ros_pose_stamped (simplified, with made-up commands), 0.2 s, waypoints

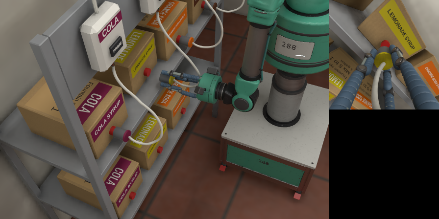R 540 -373 939, 4 -100 -3, 8 -3 100, 38. Camera 1403 135 1933, -55 -34 -76, -45 89 -7
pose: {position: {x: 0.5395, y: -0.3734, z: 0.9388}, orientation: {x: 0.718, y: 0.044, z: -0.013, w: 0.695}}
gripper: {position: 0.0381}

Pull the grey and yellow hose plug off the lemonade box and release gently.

pose: {position: {x: 0.5453, y: -0.3589, z: 0.9354}, orientation: {x: 0.734, y: 0.065, z: -0.015, w: 0.676}}
gripper: {position: 0.0291}
